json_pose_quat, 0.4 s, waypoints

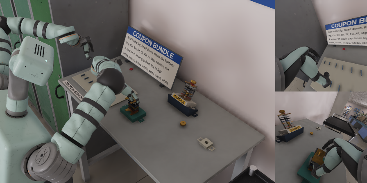R 577 2 80, 43 0 -90, 0 -100 0, 34, tips 13 8 93, 13 72 94, 5 37 57. L 567 315 154, 29 -24 -93, -64 -77 0, 35, tips 12 -7 94, 13 -72 95, 6 -37 62. Base. Camera -45 -854 937, 48 63 -61, 80 -60 0
{"right": {"position": [0.577, 0.002, 0.080], "rotation": [0.000, -0.975, -0.002, -0.222], "gripper": 0.034, "thumb": [0.013, 0.008, 0.093], "index": [0.013, 0.072, 0.094], "middle": [0.005, 0.037, 0.057]}, "left": {"position": [0.567, 0.315, 0.154], "rotation": [0.066, 0.923, -0.332, 0.181], "gripper": 0.035, "thumb": [0.012, -0.007, 0.094], "index": [0.013, -0.072, 0.095], "middle": [0.006, -0.037, 0.062]}, "base": [0.000, 0.000, 0.000]}

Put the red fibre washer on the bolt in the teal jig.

{"right": {"position": [0.578, 0.002, 0.082], "gripper": 0.036, "thumb": [0.013, 0.007, 0.094], "index": [0.012, 0.072, 0.094], "middle": [0.005, 0.037, 0.061]}, "left": {"gripper": 0.036, "thumb": [0.012, -0.007, 0.093]}}
